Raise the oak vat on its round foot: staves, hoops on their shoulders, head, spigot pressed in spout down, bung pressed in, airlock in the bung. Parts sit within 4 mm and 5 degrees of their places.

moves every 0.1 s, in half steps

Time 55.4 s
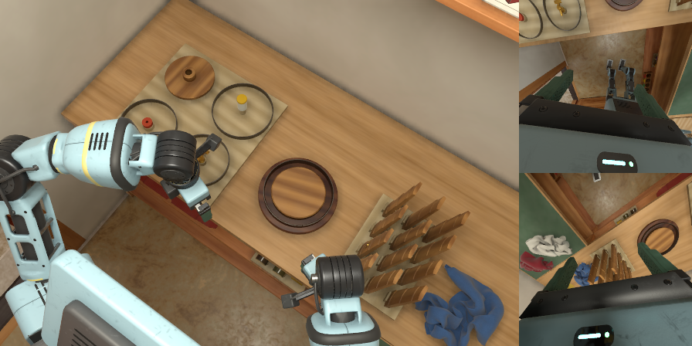C568 R534750286500600501443499582110e533730215 L465741337500600501557501418110e390697335

L507504510498500501500 B542517539
B550521547
B556524552
B559525555
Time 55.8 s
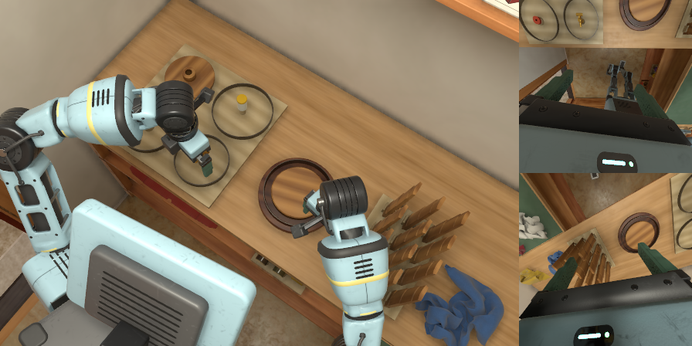C568 R538750323500600501432500573110e545730249 L462742363499600500568500427110e388698348

B558525555
B555524553
L497498499 B550521548
B542517540
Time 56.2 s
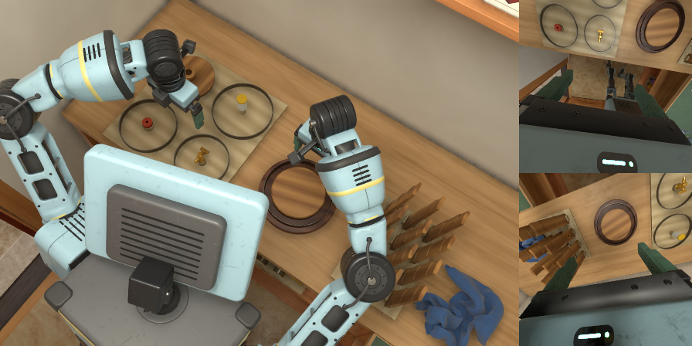C568 R535751362500600500421500562110e553730290 L454742390499600499578500438110e382698363

B532513531
B521508520
B509504509
hold
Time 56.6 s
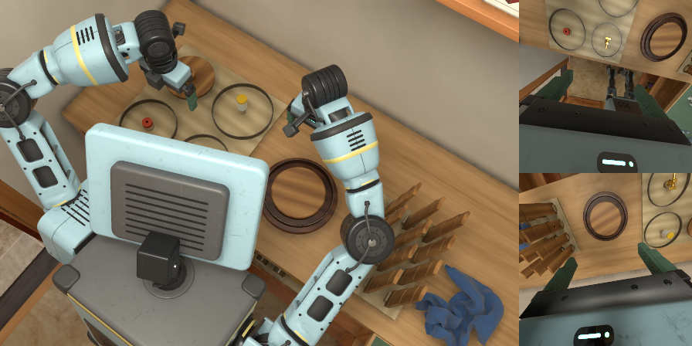C568 R533751374500600500418500557110e555730308 L451742398499600499582500442110e379698369

hold
hold
hold
hold
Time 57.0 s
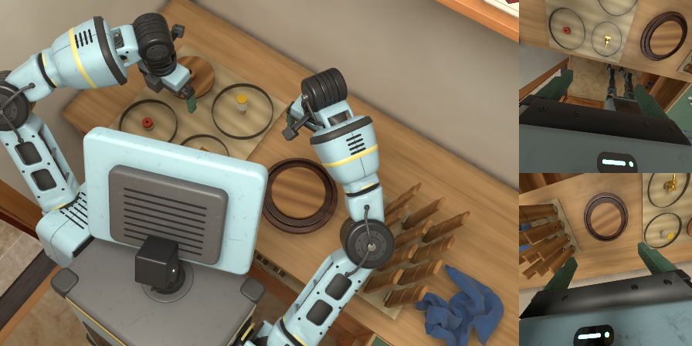C568 R532750373500600500418500558110e555730307 L451742397499600499581500442110e379697369

hold
hold
hold
hold
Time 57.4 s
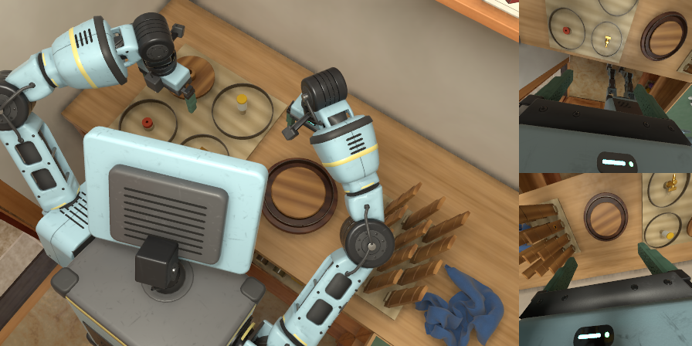C568 R532750373500600501418500558110e555730307 L450742397499600499581500442110e379697369

E499501
E485506
E461515
E440524
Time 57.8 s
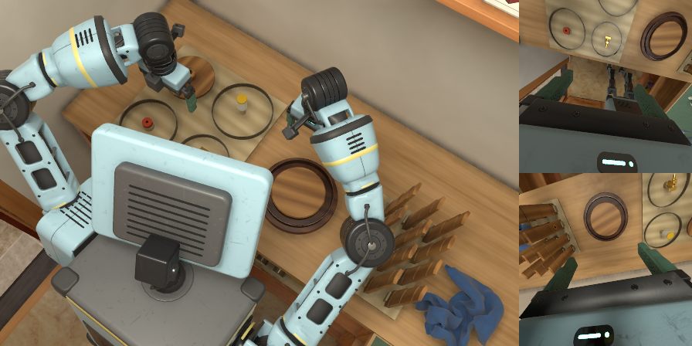C568 R532750373500600500418500558110e555730307 L450742397499600499581500442110e379697369

E437525
E455518
hold
hold
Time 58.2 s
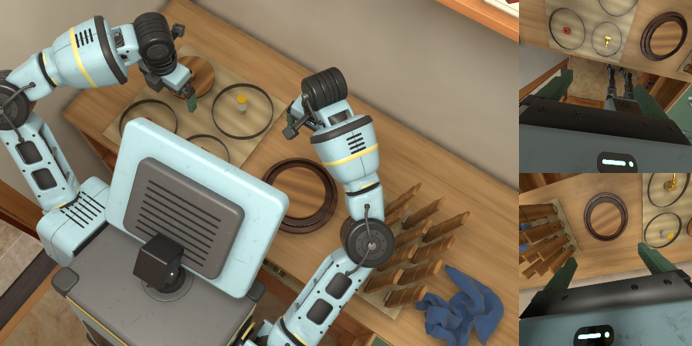C568 R532750373500600500418500558110e555730307 L450742397499600499581500442110e379697369

hold
hold
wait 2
R526514494500522500460e518494480 L482494497502490503500e486506499
R556526488501546502460e535488461 L457488490506476506500e468512500
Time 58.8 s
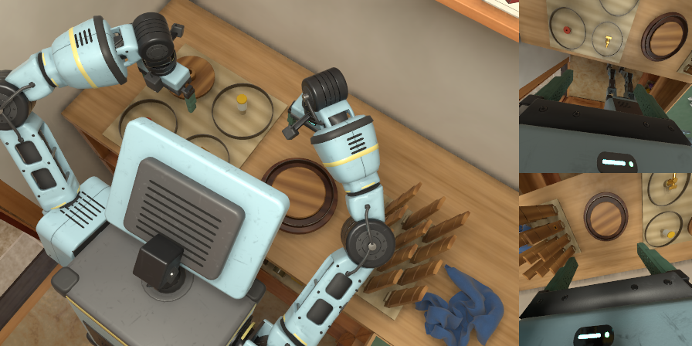C568 R534751373500600500422500562101e556729306 L449741397498600500583501444110e378698369

R571532483501562502460e538478450 L429480482509460507500e444514489
R570532482501570502460e529470448 L404474475509446507500e427510467
R569534483501574502464e527484456 L386478468506436503500e412518454
R564530486501576502500e526498469 L380484462505430497500
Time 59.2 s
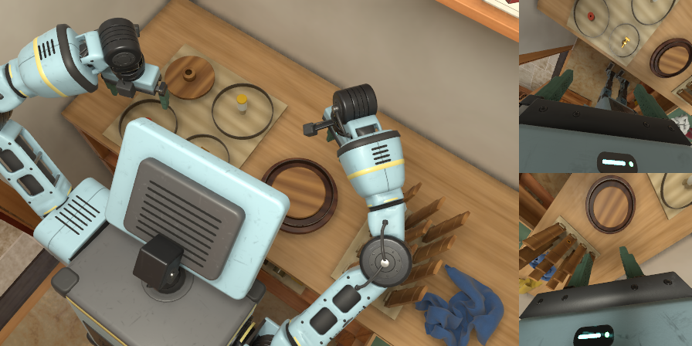C568 R550758369499600501462498592043e563725295 L430737392494600504598507479110e363701363

R559530486499576503500 L387498458501430483500
R557528487499574503500 L402512456497434472500
R556526488499570503500 L433528461490450459500
R551524488499568503500 L468536470488466452500
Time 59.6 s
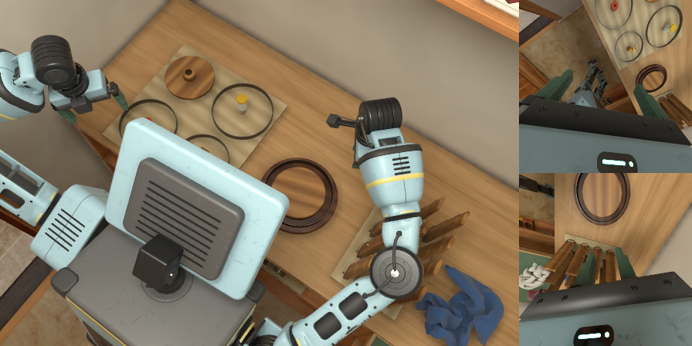C568 R562764366497600502517499599036e568728290 L409739383512599503596488526110e339720356

R546522491498562501500 L502532485488484449500
R540520493500554500500 L530522496492500451500
R540518493501552502500 L543516502495510452500
R543520491499558503500 L563508509499520447500
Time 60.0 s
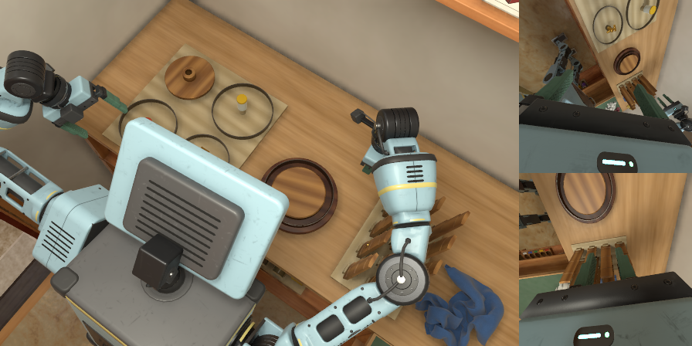C568 R571769364497600503557499582036e571730287 L414744381548588498584455532110e334750369

R549524489498568504500e509504488 L586502516505532441500e568632592
R554526489498574504500 L602504528513540443500e576612578
R557526487498574501500 L610510540521546453500e575584560
R556526485498574501500 L599536549526542478500e560546543
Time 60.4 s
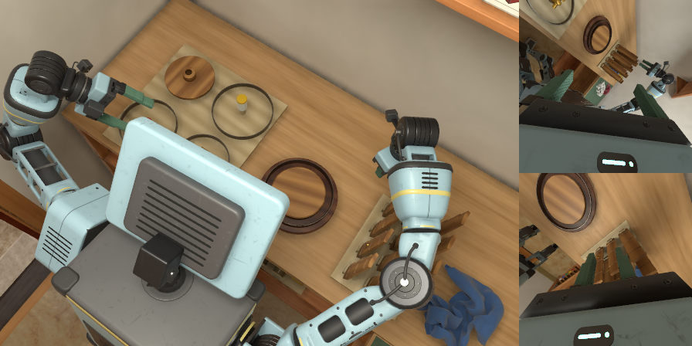C568 R581774363496600503588502548036e573731285 L432745385574566488567426510110e349774386

R559528486498574504500 L580568557532534502500
R559534486498574504500 L550594565532522527500
R562534487498574504500 L521602571533510548500
R560542488498574504500 L500582558526502547500
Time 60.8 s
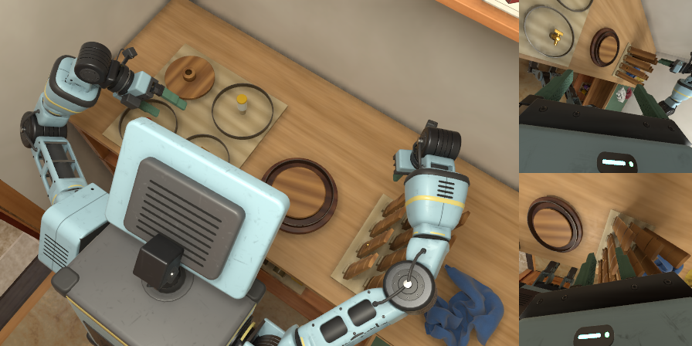C568 R596781359495600504599506487036e576735284 L447764400562577488574437476110e361777393

R557558487498574504500 L487554540517496536500e511478510
R543566491497562502500 L486528524509496520500e496478500
R526568494498544501500 L492508510504498507500
R512560500500522500500 L497502502501498502500
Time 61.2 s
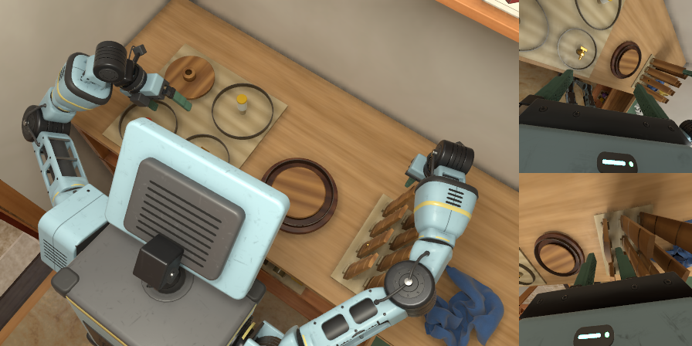C568 R605794357494600505583508445036e578741284 L445771405548587495583452472110e363774395

R504556500500508500500
R500534500
R500512500
hold
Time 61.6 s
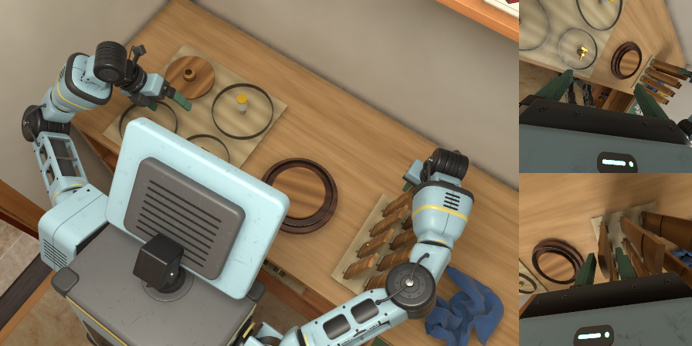C568 R606802357494600505581508442036e579745284 L445771405548588496584453473110e362774395

hold
hold
hold
R500500500e494484506
Re491474508
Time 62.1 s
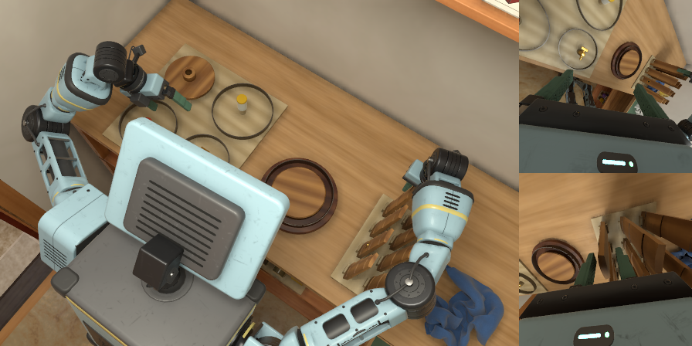C568 R606802357494600505581508442036e578744284 L445771405548588496584453473110e362774394

Re489472509
Re489476509
R500498500e489476509 L500498500
Re487476513
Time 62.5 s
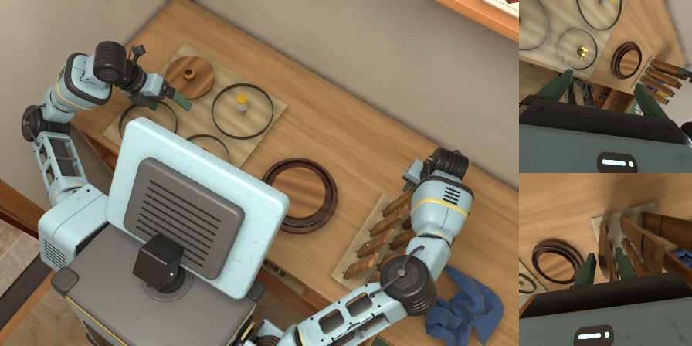C568 R606802358494600505581508442036e576738286 L445771405548588496584453473110e362774395

hold
Re492486510
hold
hold
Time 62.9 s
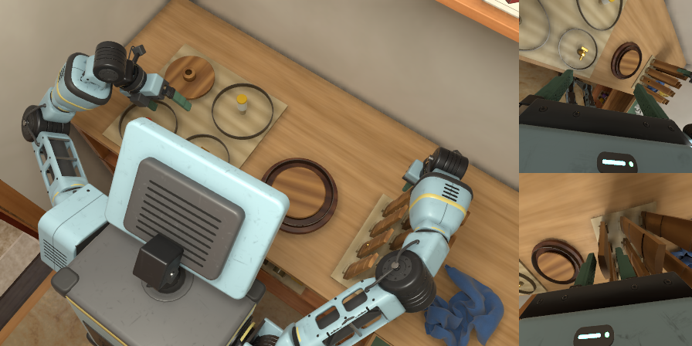C568 R606802358494600505581508442036e574735287 L445771405548588496584453473110e362774395

hold
hold
R500500500500500500464
hold
hold
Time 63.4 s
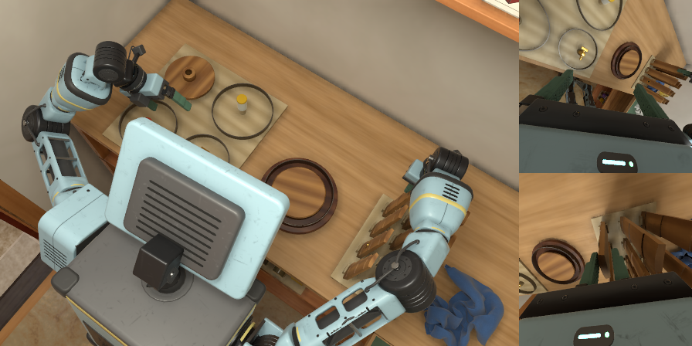C568 R606802358494600505581508442023e574735287 L445771405548588496584453473110e362774395

hold
hold
hold
R502488499
R500468500e502498496
